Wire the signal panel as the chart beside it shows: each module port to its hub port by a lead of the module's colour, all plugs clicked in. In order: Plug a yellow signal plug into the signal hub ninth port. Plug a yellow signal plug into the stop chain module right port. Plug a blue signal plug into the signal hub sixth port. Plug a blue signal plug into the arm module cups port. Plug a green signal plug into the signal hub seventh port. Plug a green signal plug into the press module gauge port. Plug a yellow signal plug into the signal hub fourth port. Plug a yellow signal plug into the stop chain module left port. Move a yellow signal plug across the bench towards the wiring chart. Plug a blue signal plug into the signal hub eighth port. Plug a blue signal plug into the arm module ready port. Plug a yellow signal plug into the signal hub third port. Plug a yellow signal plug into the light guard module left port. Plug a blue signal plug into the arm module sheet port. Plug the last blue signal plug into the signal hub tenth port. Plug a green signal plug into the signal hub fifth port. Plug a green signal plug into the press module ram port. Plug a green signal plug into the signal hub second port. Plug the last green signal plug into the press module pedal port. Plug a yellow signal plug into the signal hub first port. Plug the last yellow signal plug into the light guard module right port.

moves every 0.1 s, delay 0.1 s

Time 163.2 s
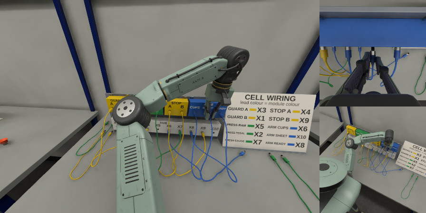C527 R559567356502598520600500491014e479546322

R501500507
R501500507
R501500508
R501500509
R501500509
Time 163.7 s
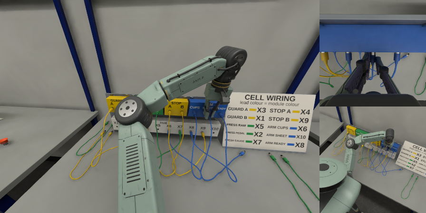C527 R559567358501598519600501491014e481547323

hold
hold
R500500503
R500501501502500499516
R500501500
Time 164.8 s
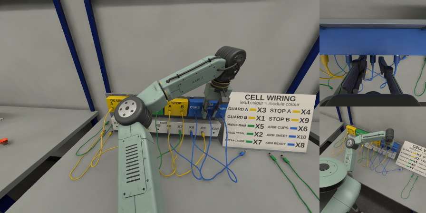C527 R559567359502598520600500491030e480547323

R506487493504501500500
R519484485504505500500e512487496
R534485477502509500500e523487498
R544489473500511500500e532489500
R546493473499511500500e536493501
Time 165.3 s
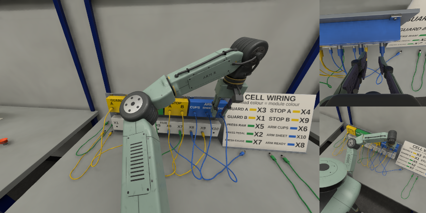C527 R569561352504597524598500483030e485542322

R548497472498513500500e538496502
R547502473498515500500e538499502
R542512478498516501500e531505504
R535522483498517501500
R527531489499518500500
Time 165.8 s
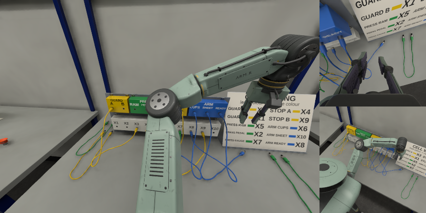C527 R592563339508598519591501458030e504541323

R519537494499518500500
R511544500500518500500
R506548503500519500500e491530513
R501552506500519500500e487531512
R499551507500518500500e487531511
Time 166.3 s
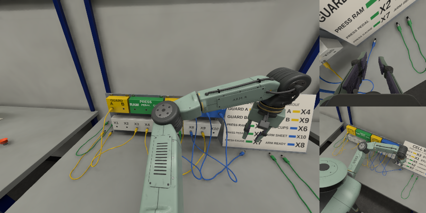C527 R600584338513598515572501431030e507554329

R500549507500517500500e489532510
R500543506500515500500e491526507
R500531504500510500500
R499520503500507500500
R499509502
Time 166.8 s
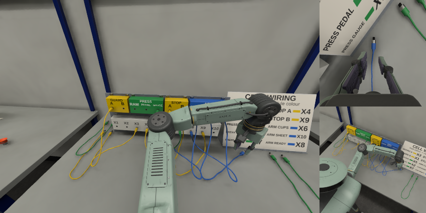C527 R600605341516598512553501415030e502567333

hold
R500500500
hold
hold
hold
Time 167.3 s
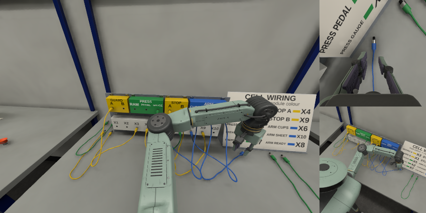C527 R599607341516598511551501414030e502569333

hold
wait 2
R500502500499502500488
R501506500499503500500
R501509500499504500500
R501511499499505500500
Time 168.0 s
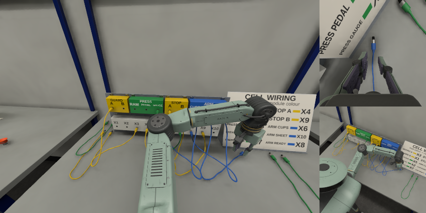C527 R599608341516598510549501413024e502570333

R501513500499505500500
R501515500499504500500
R502514500
R502512500
R501507501
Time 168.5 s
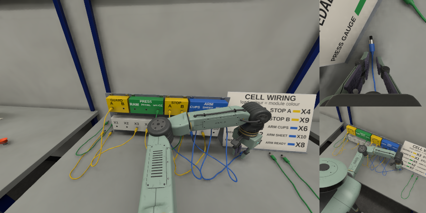C527 R600614341517598507543499410018e502575334

hold
hold
R500500500500500500482
hold
hold
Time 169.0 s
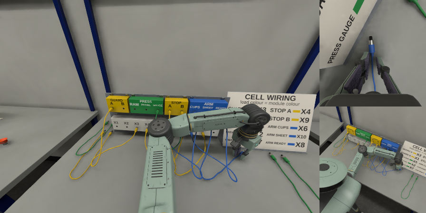C527 R600616341517598507543499410018e502576334

hold
hold
hold
R499500499
R493500497
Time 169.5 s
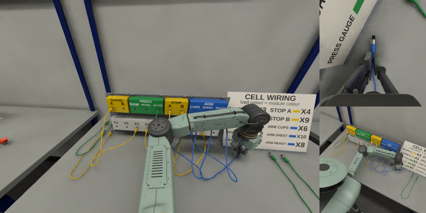C527 R600616341517598507543499410004e502576334

R487500494e486496499
R484500493e484497499
R484499493500500500520
R491499495
hold
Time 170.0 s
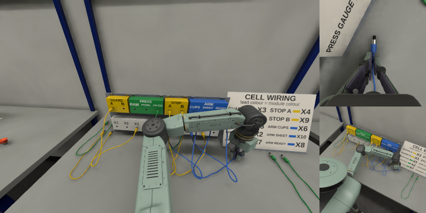C527 R594616338517598508543500410005e496575334

hold
hold
hold
hold
hold
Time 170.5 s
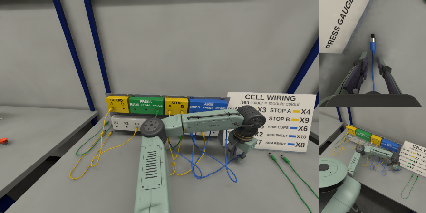C527 R594616338517598508543499410024e495575334

hold
hold
R505500502500499501500
R510501504500498501500
R514501505
